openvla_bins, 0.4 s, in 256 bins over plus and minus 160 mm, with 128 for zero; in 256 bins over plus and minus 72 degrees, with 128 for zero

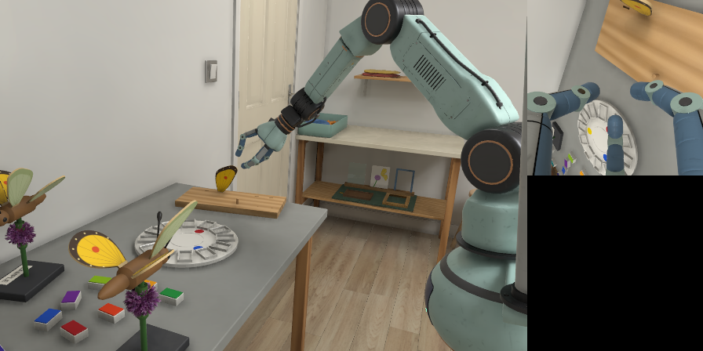R -55 -47 1313, -71 62 34, 63 77 -9, 38, tips 0 -27 147, 23 13 147, -24 14 146. Base. Camera 1299, 4 -96 -29

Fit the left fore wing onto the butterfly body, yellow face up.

118 135 202 107 145 141 68 128 128 128 128 128 128 128 128 128 128 128 128
